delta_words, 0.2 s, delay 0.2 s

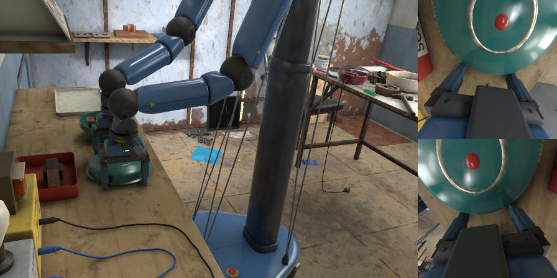R -250 536 1031, 0 100 0, -93 0 -37, 94. L -181 535 858, 0 100 0, 93 0 37, 94. Base. Camera 1350, 3 41 91, 100 -8 0

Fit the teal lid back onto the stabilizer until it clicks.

R right 1 up 3 near 2 tipaway 0 L left 2 up 3 away 3 tipaway 0 close 1 B500500500
